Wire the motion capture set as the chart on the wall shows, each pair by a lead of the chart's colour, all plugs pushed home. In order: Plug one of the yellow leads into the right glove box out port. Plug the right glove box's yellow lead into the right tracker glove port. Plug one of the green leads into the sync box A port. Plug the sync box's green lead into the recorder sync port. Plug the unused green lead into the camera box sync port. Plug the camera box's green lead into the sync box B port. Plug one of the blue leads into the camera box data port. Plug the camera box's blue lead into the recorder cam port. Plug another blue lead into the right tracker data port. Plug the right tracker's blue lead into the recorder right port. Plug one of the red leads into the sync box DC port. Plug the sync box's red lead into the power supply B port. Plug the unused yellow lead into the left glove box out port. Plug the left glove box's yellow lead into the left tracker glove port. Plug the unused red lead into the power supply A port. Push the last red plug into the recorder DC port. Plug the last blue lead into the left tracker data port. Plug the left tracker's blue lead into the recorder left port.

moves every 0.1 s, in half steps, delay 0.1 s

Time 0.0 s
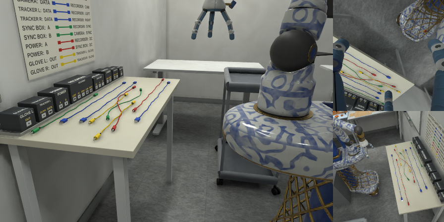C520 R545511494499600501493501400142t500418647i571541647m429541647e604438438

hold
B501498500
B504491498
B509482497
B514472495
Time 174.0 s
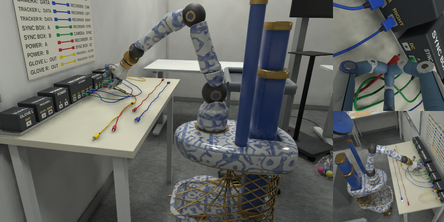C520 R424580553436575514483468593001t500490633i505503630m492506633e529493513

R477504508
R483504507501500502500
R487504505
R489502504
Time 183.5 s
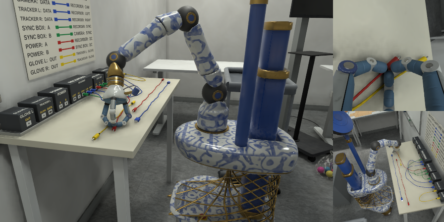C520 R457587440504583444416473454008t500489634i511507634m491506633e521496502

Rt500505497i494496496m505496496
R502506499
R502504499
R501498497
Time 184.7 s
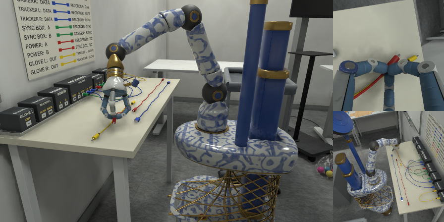C520 R457579440504583444416473453001t500490633i506503630m492506633e525495502

hold
hold
R495492507498508501500
R487482514498518501500
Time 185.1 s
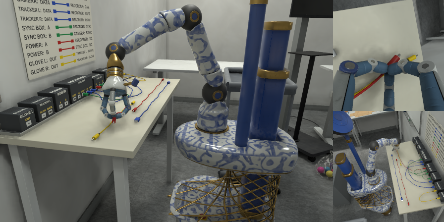C520 R457579440504583444416473453001t500490633i506503630m492506633e525495502

R478474523498530501500
R473470526498536501500
R474470528498538501500
R474476528498540501500t500506496i496498498m508494494
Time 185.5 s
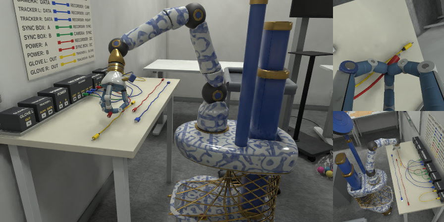C520 R452574444493582444409472470001t500490633i506503630m492506633e529493504

R473482531498540501500i497499498m507494494
R473484531498540501500i496498498m508494494
R475490530498540501500t500507496i495498497m509493493
R474492528496540502500t500508495i494497496m510493492
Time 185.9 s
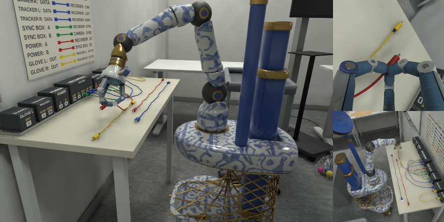C520 R446570450477582447404472498001t500490633i506503630m492506633e535491505

R474494528496540502500
R474494528499540503500
R477496529499540503500t500507495m509493492
R477498529499540503500t500508495m510492492
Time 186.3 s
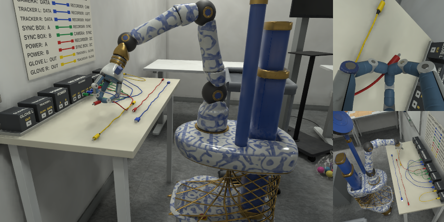C520 R440569456462580454408471526001t500491633i506503630m493506634e539490505

R475498530499540503500t500506496i496498498m507494494
R474500528499540503500m508493493
R474502528499540503500t500507495i494497496m509492492
R473504531499540503500i495497497m508493493
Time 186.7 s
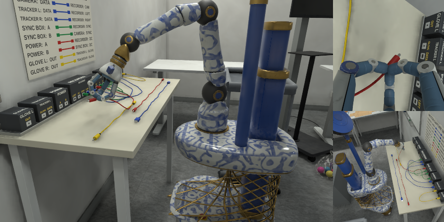C520 R435568463450579466419470551001t500491633i506503630m493506634e541490505

R472504529499540503500i494497496m509493492
R471506530499540503500t500508495i494496496m510492492
R471508530501540502500
R471510530501542502500m510492491
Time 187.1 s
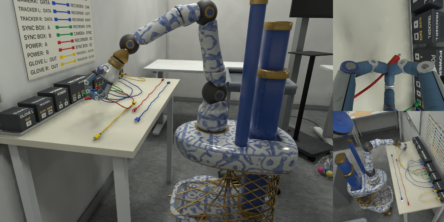C520 R428570470440578482439470574001t500491633i506503630m493506634e538491503

R469514531500542504500t500508494i493496495
R467520532500540504500
R464528531501540502500
R464532529501538502500
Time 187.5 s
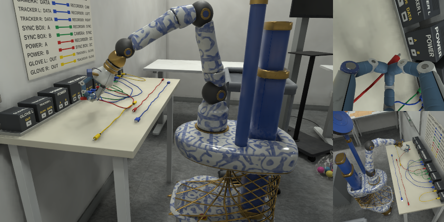C520 R422573476437577498460470587001t500491633i505503631m493506634e534492499

R470528524502532504500
R480520518502524504500
R490512510
Rt500506496i496498498m508493494
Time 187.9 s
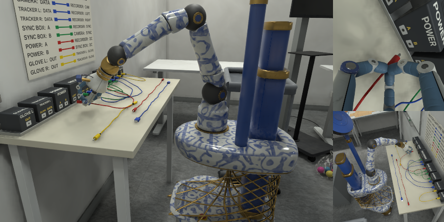C520 R416578481437577513481469593001t500491633i505503631m493506634e527495493

hold
hold
R488502502m508493493
R474504507498502501500
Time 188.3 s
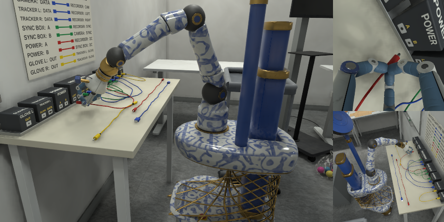C520 R416579482437576514482468593001t500491634i506503631m493506634e526496492

R466506509
R468506508499502503500
R471506509
R477506508501500502500
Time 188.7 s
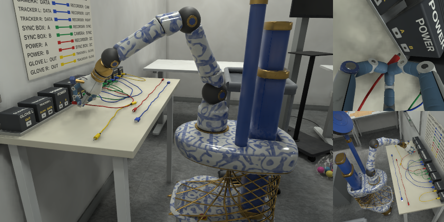C520 R410580483437576514484469594001t500491634i506503631m493506634e522498491

R481504508
R487504505
R489504504
R490502503
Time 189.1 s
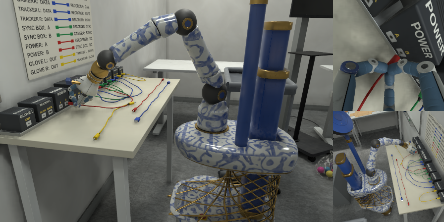C520 R406581485436576515484468594001t500491634i506503631m493506634e518499491

R493502504
R495500503
R494500501500500504500t500507495i495497496m509493492
R494500501501500506500t500508494i494497495m510492491
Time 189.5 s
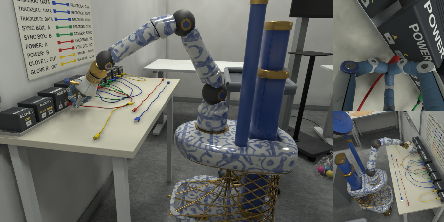C520 R404582485436575515484469594001t500491634i505503631m492506634e517500490

R491500500501500506500t500509494i493496495m511492491
R488498502501500506500
R486500503501500506500
R484500504
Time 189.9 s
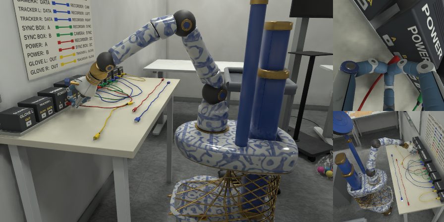C520 R403582485433573515486467593001t500491634i505503631m492506634e517500489

R484500504
R486498503
R486500503
hold
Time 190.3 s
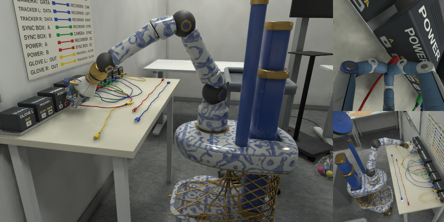C520 R402582485432572515486467593001t500491634i505503631m492506634e517501488

R492502502
R498502501
R504502500
R509500500
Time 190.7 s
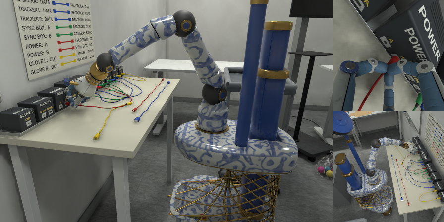C520 R402582485432572515486467593001t500491634i505503631m492506634e517501488

Rt500508495i495497496m510493492
R506500499t500507495i495497496
Rt500508494i494497495
Ri493496495m511491491
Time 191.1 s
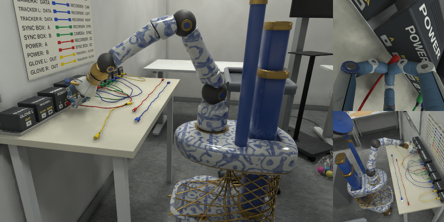C520 R403582485432572515486467593000t500491634i506503631m493507635e518500488

hold
Rt500502496i499499497m504495493
Rt500490499i510506500m492502497
Rt500483500i517510501m483507498
R502498499t500482502i517511503m482508500
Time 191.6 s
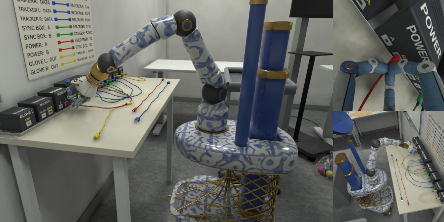C520 R403582485432572515486467593007t500487632i509505630m491506632e518500488

Rt500487502i512507502m487507501
Rt500495500m494503500
Rm499501500
Rt500500499
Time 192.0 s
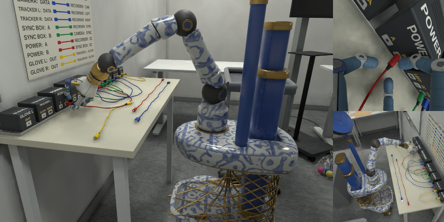C520 R403582485432572515486467593039t500472634i523514633m476514633e518500488

Rt500500499
hold
R502496499
R506492499
R515478499
R525464495500498500500
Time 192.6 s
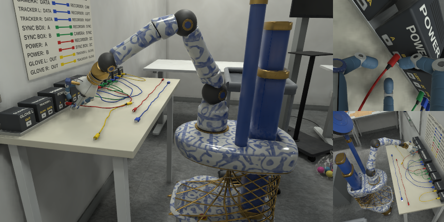C520 R404581485432572515486467593040t500472633i524514633m476514633e519500488

R536458491500488500500
R545464487499476498500
R543474479501468497500
R538484465500462496500
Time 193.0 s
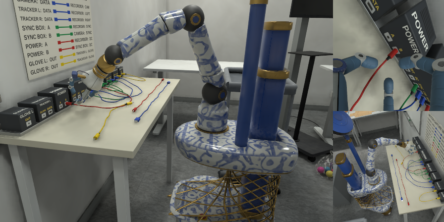C520 R411574483431572509478467592040t500472633i524514633m476514633e527495494

R532494459500460496500
R531496460500462496500
R532498458500462496500
R528498455499460494500
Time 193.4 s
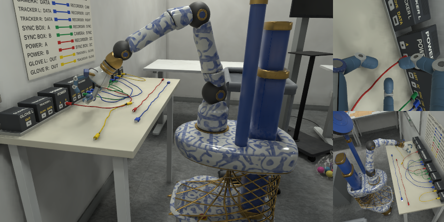C520 R418571475432573492454467582040t500472633i524514633m476514633e533492501

R526500456501460493500
R526500456502460495500
R528502455502460495500
R525502454500460496500
